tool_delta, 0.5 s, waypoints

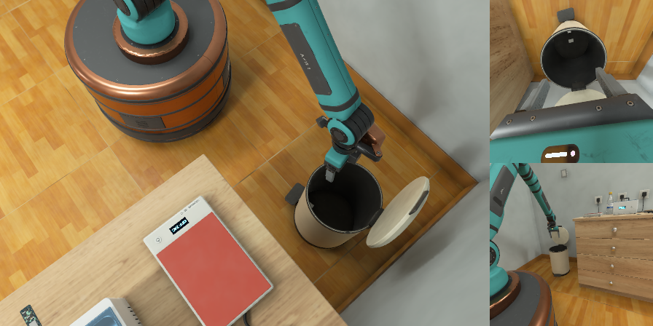R 261 978 374, 11 99 -9, 62 1 78, 89. Camera 1491, -1 93 36, 100 1 0

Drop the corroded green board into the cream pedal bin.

R506500487500501500500
